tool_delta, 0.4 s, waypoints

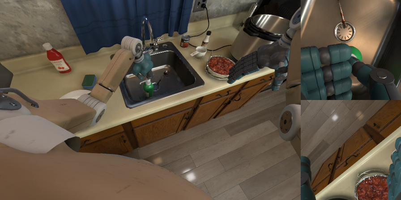R 482 446 414, 0 100 0, -91 0 41, 156, tips 0 -96 181, 43 93 184, 14 93 184, -14 93 184, -43 93 184. L -16 591 581, 25 94 23, 70 -1 -71, 0, tips 0 0 180, 43 -10 145, 14 -10 145, -14 -10 145, -43 -10 145. Camera 1554, 0 83 56, 100 0 0

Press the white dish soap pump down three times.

R501499500500500500500 L491510523500500500500t500500500i500500500m500500500r500500500l500500500
